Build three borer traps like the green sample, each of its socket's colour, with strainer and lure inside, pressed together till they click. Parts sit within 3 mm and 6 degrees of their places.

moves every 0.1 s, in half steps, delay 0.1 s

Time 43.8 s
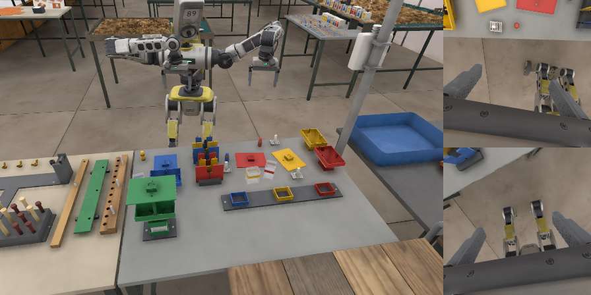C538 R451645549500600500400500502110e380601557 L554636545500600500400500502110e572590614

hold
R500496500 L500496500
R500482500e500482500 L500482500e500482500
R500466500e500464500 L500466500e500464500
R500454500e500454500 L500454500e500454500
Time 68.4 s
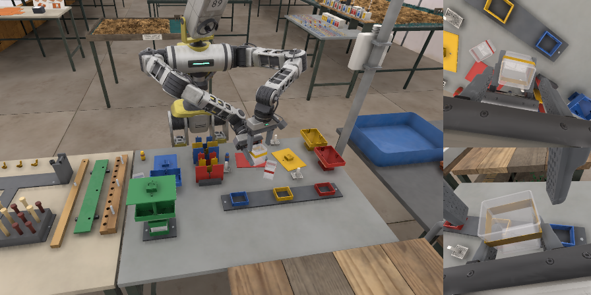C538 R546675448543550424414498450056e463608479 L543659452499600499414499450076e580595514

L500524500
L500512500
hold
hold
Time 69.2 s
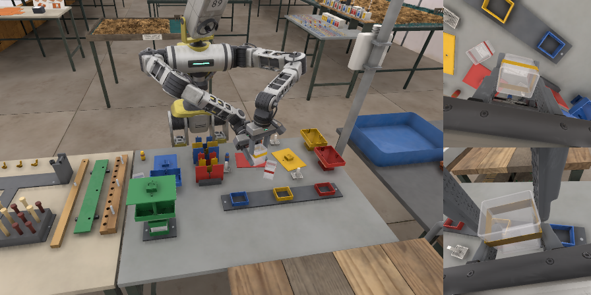C538 R546675448543550424414498450056e463608479 L543664452499600499414499450056e581598514

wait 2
R500498500500500500540 L500500500500500500496
R499498502500500500540 L500500500500500500508
R499498502500500500540
R500500500500500500518
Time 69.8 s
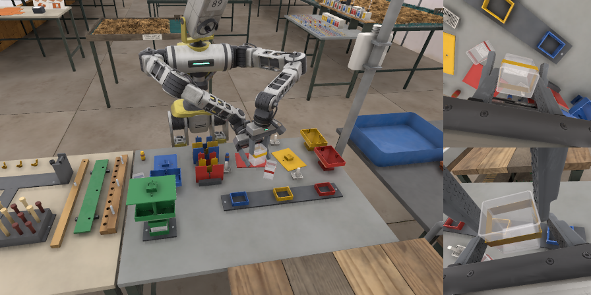C538 R546675448543550424414498450096e463608479 L543664452499600499414499450055e581598514

hold
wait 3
R500500503
R499498504
R493492512
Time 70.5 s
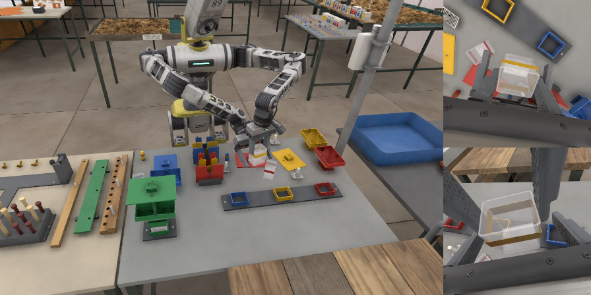C538 R546675448543550424414498450110e463608479 L543664452499600499414499450055e581598514

R483482525
R475472542 L508506496500504500500
R466466557 L524518488503508500500
R460466568 L546534477503514500500
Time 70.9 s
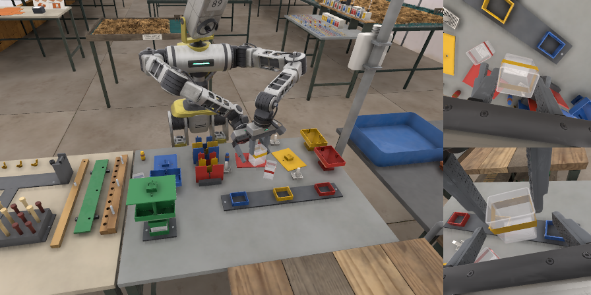C538 R542671454543550424414498450110e461604478 L544664452499600499413499451055e581598514

R458470571 L564548469500522500500e498526493
R454472566506502502500 L575558465498526499500e495530491
R451472553514504505500 L581562461498526499500
R445468536524508511500 L575564462498526499500
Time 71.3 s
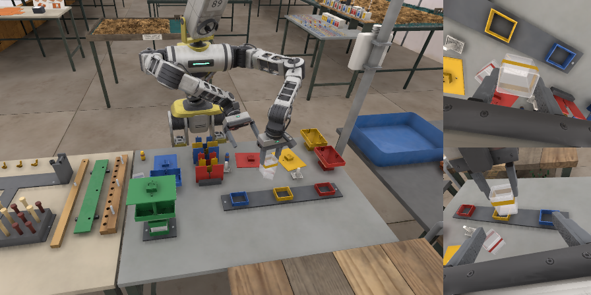C538 R533664469543551425414499450110e458597477 L557674446499600500407499464055e580604512

R437460522535510514500 L567564466500524500500
R434454517542512517500 L552556475498518499500
R432454516545512517500 L532546485498510499500
R434450517545512517500 L515530491498506499500
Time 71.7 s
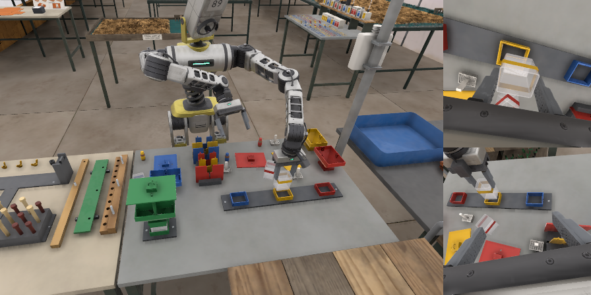C538 R520656475532571437410501456110e446589474 L571688439499600500402499480055e575615508

R435446518545512517500
R441438520545512517500 L500502500
R448430521545512517500
R454424520544512519500
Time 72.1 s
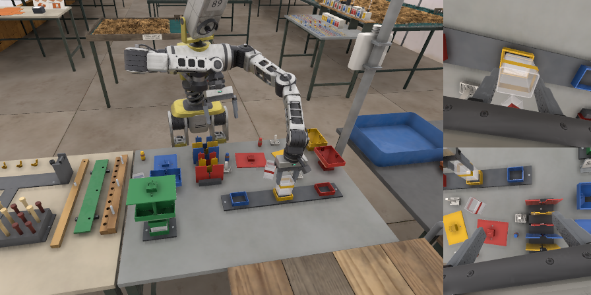C538 R506644479518591462407503465110e431583473 L573692438500600500402500483055e573617507

R457424520544512519500
R462430519539510515500
R471444515531508512500
R481464511521506509500
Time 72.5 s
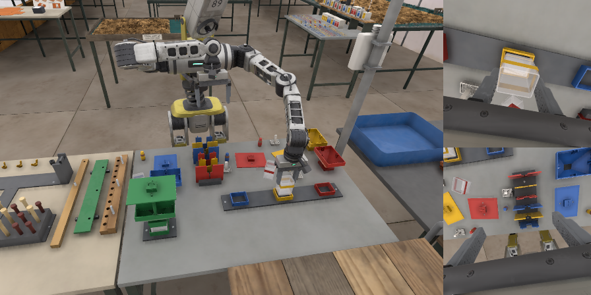C538 R497628483504599491404501473110e424580474 L573692438500600500402500483055e573617507

R492484504
hold
hold
L499502502
L500506503
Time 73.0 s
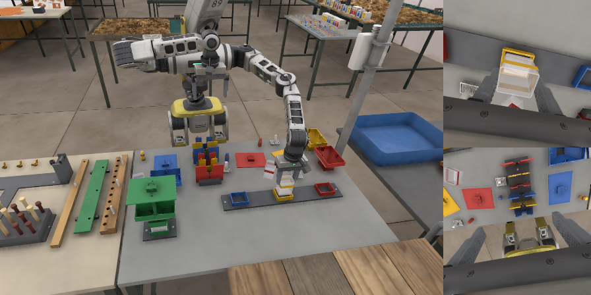C538 R494623485500600500403500476110e424579474 L573692438500600500402500483055e573617507

L502510504
L502512501
L500518500
L498524499
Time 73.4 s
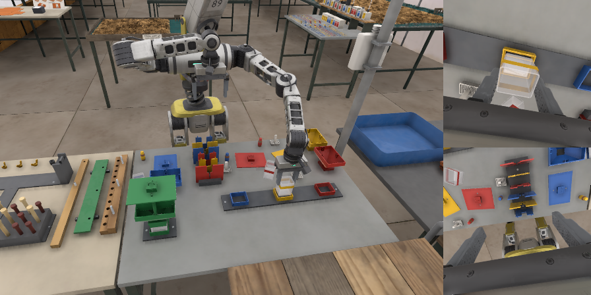C538 R494623485500600500403500476110e424579474 L574693438500600500402500482055e573618508

L500522500
L500516500
L500508500
hold
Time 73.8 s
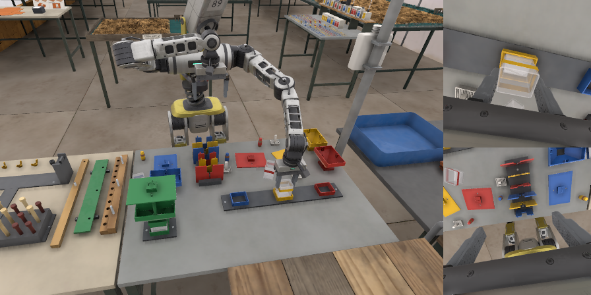C538 R494623485500600500403500476110e424579474 L573698438500600500402500483055e571621507

hold
L500500500502500501515
hold
hold
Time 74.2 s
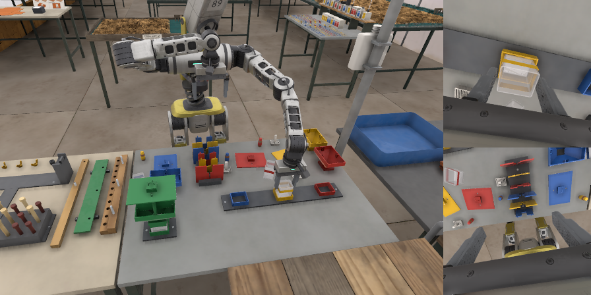C538 R494623485500600500403500476110e424579474 L573698438499600500402499482070e571622507

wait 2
L500498500
hold
L500496500
L499494502
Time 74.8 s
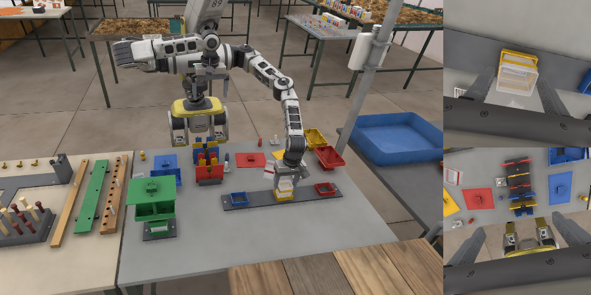C538 R494623485500600500403500476110e424579474 L573698438499600500402499482070e571621507

L500476503
L501460508
L504454528e546456528
L502462552
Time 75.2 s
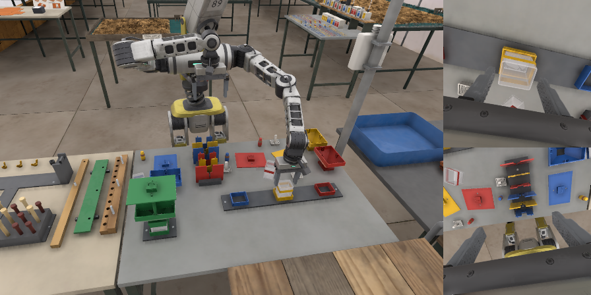C538 R494623485500600500403500476110e424579474 L573693439499600500402499482070e574618508

L504474579501502498500
L505486598
L506494606502502501500
L505498608e558482588
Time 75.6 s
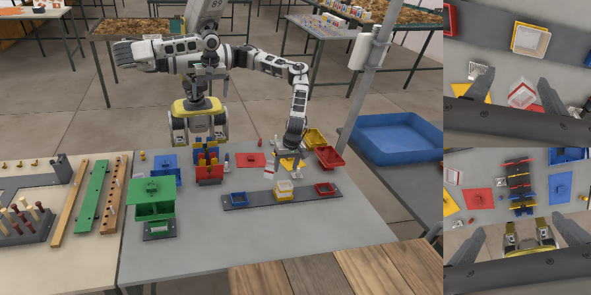C538 R494623485500600500403500476110e424579474 L574687455500600500401500483070e589610522

L504500609502502501500e550482589
L504502609
L505502608502502501500
L507500609500504500500
